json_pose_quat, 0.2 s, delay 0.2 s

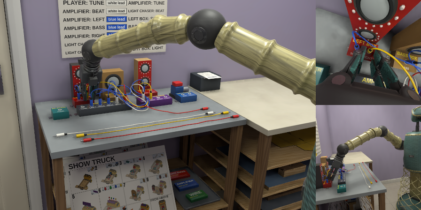R 1110 -229 57, 41 -25 -88, -53 -85 0, 24. Base. Camera 131 739 503, 51 -79 -34, -83 -55 3
{"arm": {"position": [1.110, -0.229, 0.057], "rotation": [0.067, 0.932, -0.265, 0.237], "gripper": 0.024}, "base": [0.000, 0.000, 0.000]}

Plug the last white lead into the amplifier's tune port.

{"arm": {"position": [1.087, -0.213, 0.109], "rotation": [0.066, 0.933, -0.269, 0.231]}}
